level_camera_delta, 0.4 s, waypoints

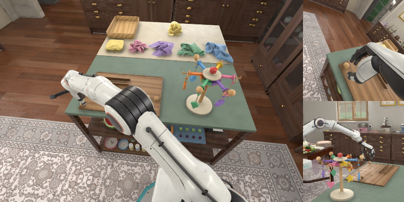R -427 723 575, -1 100 0, -50 0 86, 41, tips 21 35 176, 34 98 178, 9 97 178, -14 57 93, -30 55 84. Base. Camera 1587, 0 79 61, 100 0 0

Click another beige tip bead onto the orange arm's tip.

R486520509500500500499t500500500i500500500r500500500l501500499 B500500500
